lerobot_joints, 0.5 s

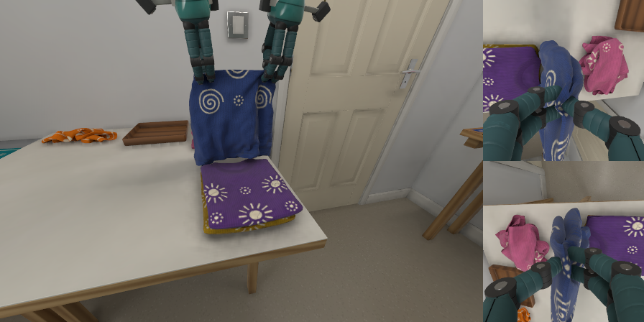R joints 84 47 -52 76 -103 91 43, 604 -167 1044, 26 10 -96, -97 0 -26, 3, tips 0 -9 143, 12 11 145, -12 11 146. L joints 104 23 -76 55 -92 79 54, 610 -27 1044, 28 -9 -96, 96 1 28, 0, tips 0 7 142, 12 -9 146, -12 -7 145. Torso joints 487. Base. Head -12 30. Camera 197 -19 1069, 85 -18 -50, -21 -98 0
{"right_j1.pos": 84.4, "right_j2.pos": 46.7, "right_j3.pos": -52.2, "right_j4.pos": 75.7, "right_j5.pos": -102.9, "right_j6.pos": 90.6, "right_j7.pos": 43.2, "right_grip.pos": 2, "right_thumb_x.pos": 0.0, "right_thumb_y.pos": -8.7, "right_thumb_z.pos": 142.9, "right_index_x.pos": 11.5, "right_index_y.pos": 11.4, "right_index_z.pos": 145.2, "right_middle_x.pos": -11.5, "right_middle_y.pos": 10.7, "right_middle_z.pos": 145.6, "left_j1.pos": 104.3, "left_j2.pos": 22.9, "left_j3.pos": -76.1, "left_j4.pos": 54.5, "left_j5.pos": -91.5, "left_j6.pos": 79.2, "left_j7.pos": 53.8, "left_grip.pos": 0, "left_thumb_x.pos": 0.0, "left_thumb_y.pos": 6.7, "left_thumb_z.pos": 142.2, "left_index_x.pos": 11.5, "left_index_y.pos": -9.1, "left_index_z.pos": 145.7, "left_middle_x.pos": -11.5, "left_middle_y.pos": -7.1, "left_middle_z.pos": 144.8, "t1.pos": 486.9, "forward.pos": 0.0, "left.pos": 0.0, "turn_left.pos": 0.0, "pan.pos": -12.0, "tilt.pos": 30.0}

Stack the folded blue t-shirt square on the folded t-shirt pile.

{"right_j1.pos": 80.3, "right_j2.pos": 51.5, "right_j3.pos": -51.2, "right_j4.pos": 88.8, "right_j5.pos": -102.7, "right_j6.pos": 90.4, "right_j7.pos": 50.4, "right_grip.pos": 0, "right_thumb_x.pos": 0.0, "right_thumb_y.pos": 11.9, "right_thumb_z.pos": 130.9, "right_index_x.pos": 11.5, "right_index_y.pos": -7.5, "right_index_z.pos": 136.3, "right_middle_x.pos": -11.5, "right_middle_y.pos": -7.9, "right_middle_z.pos": 137.1, "left_j1.pos": 102.8, "left_j2.pos": 28.5, "left_j3.pos": -76.8, "left_j4.pos": 70.5, "left_j5.pos": -93.5, "left_j6.pos": 78.2, "left_j7.pos": 64.4, "left_grip.pos": 0, "left_thumb_x.pos": 0.0, "left_thumb_y.pos": -12.8, "left_thumb_z.pos": 130.5, "left_index_x.pos": 11.5, "left_index_y.pos": 9.5, "left_index_z.pos": 136.3, "left_middle_x.pos": -11.5, "left_middle_y.pos": 9.3, "left_middle_z.pos": 136.7, "t1.pos": 486.9, "forward.pos": 0.1, "left.pos": 0.2, "turn_left.pos": 0.0, "pan.pos": -12.0, "tilt.pos": 30.0}
